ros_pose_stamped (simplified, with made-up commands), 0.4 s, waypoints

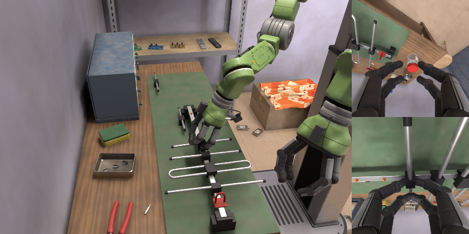R 501 155 81, 42 2 -91, -1 100 1, 12, tips 18 -14 145, 18 15 144, -18 5 145, -18 -3 145. L 355 464 211, 38 20 -90, -48 88 0, 30, tips 19 23 147, 18 -23 146, -18 -22 146, -18 22 146. Base. Camera 660 844 683, -11 -80 -58, -99 14 -1
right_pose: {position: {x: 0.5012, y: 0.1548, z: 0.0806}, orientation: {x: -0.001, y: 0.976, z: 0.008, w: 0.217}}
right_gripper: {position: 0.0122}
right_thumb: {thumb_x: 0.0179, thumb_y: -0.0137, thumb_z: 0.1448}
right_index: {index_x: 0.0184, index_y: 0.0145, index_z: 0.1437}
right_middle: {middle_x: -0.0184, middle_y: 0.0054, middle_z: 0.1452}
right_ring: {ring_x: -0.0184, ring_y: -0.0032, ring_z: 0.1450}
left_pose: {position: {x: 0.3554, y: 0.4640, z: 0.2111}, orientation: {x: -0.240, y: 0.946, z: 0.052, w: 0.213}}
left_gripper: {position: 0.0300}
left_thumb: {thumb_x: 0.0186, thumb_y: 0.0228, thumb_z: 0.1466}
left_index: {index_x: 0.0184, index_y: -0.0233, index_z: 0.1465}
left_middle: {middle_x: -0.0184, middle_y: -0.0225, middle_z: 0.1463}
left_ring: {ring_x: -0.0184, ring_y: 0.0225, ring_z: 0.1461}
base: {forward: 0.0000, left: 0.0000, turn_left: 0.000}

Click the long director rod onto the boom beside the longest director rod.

right_pose: {position: {x: 0.5001, y: 0.1532, z: 0.0792}, orientation: {x: -0.001, y: 0.976, z: 0.004, w: 0.216}}
right_gripper: {position: 0.0000}
right_thumb: {thumb_x: 0.0183, thumb_y: 0.0235, thumb_z: 0.1199}
right_index: {index_x: 0.0184, index_y: -0.0340, index_z: 0.1057}
right_middle: {middle_x: -0.0184, middle_y: -0.0419, middle_z: 0.1001}
right_ring: {ring_x: -0.0184, ring_y: 0.0437, ring_z: 0.0988}
left_pose: {position: {x: 0.3590, y: 0.4659, z: 0.2092}, orientation: {x: -0.240, y: 0.946, z: 0.052, w: 0.212}}
left_gripper: {position: 0.0303}
left_index: {index_x: 0.0184, index_y: -0.0230, index_z: 0.1464}
left_middle: {middle_x: -0.0184, middle_y: -0.0226, middle_z: 0.1462}
base: {forward: 0.0002, left: 0.0001, turn_left: 0.000}
